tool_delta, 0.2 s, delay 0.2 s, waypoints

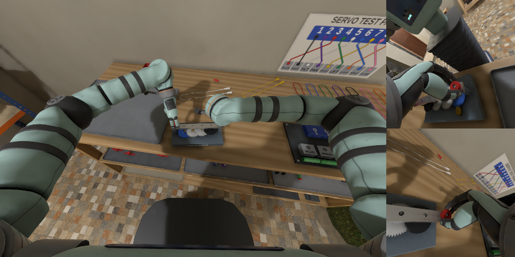R 122 446 334, 0 100 0, 56 0 83, 21, tips 12 22 105, 20 56 106, 5 55 106. L -86 446 328, 0 100 0, -41 0 91, 21, tips 14 -22 105, 20 -55 106, 5 -55 105. Base. Head 1 48. Camera 549, 0 83 56, 100 0 0

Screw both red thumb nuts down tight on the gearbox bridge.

R499499499501500437511t501493499i500507499m500508499 L500500499500501437510t498506500i500493500m500493500 B500500500 E501501
